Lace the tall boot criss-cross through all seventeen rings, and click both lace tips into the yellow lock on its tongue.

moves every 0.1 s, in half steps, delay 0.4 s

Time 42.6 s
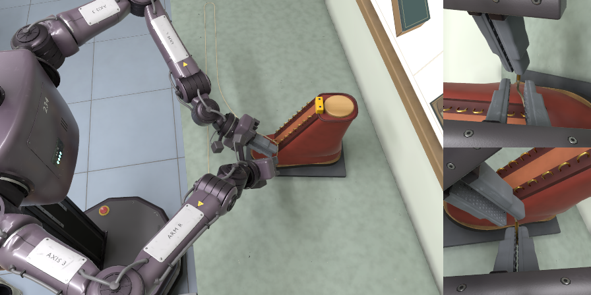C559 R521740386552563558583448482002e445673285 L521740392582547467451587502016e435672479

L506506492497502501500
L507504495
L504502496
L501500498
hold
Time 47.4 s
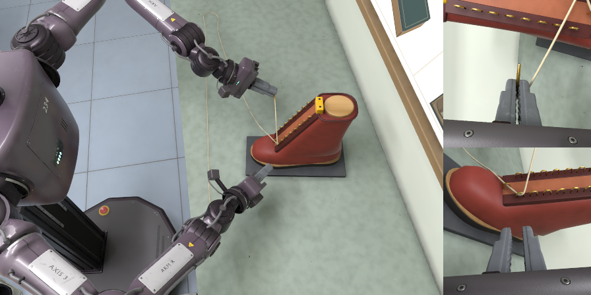C559 R517745384560531574548413497012e439685278 L525729435586548487451587496003e414671498

R510492543 L488484449
R508496538 L466472447
R508498533 L463474454
R507500526 L471480465
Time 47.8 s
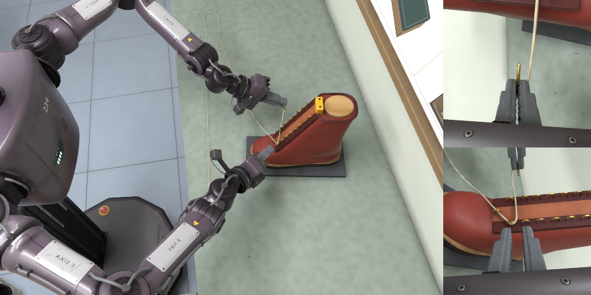C559 R519741396559531574549413497012e445683286 L534746436587549493451587502003e423676491

R505500516 L482490478
L492494489
hold
hold
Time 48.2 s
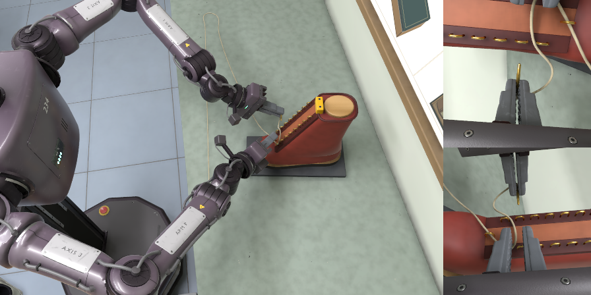C559 R522740406560531574548413497012e448685294 L529742426587549493451587503003e425676489

R498496499 L498498499
R500498500500500500497 L503500499
L511506501
R500498500 L514508498
